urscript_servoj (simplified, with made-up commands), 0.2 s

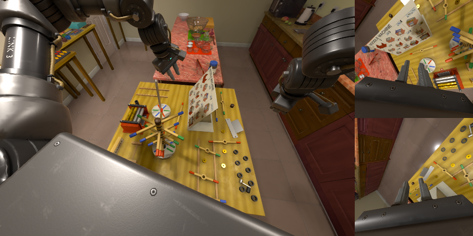R joints 129 16 -124 117 -74 0 117, 547 -224 419, 41 -29 -86, -81 32 -49, 26. L joints 118 39 -105 111 -68 5 -133, 569 222 429, 34 -19 -92, -83 40 -39, 24. Torso joints 933. Base. Head 22 54. Camera 119 27 760, 54 22 -81, 37 -93 0
right: servoj([2.2458, 0.2801, -2.1590, 2.0446, -1.2971, 0.0052, 2.0333])
right: rq_move(195)
left: servoj([2.0614, 0.6883, -1.8398, 1.9371, -1.1831, 0.0894, -2.3128])
left: rq_move(200)
set_torso([0.933])
set_base([0.000, 0.000, 0.0000])
set_head([0.3840, 0.9418])

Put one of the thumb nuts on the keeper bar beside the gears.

right: servoj([2.2484, 0.2798, -2.1574, 2.0501, -1.2982, 0.0057, 2.0379])
left: servoj([2.0619, 0.6888, -1.8391, 1.9421, -1.1837, 0.0873, -2.3084])
set_base([0.000, 0.000, -0.1119])
set_head([0.3830, 0.9422])
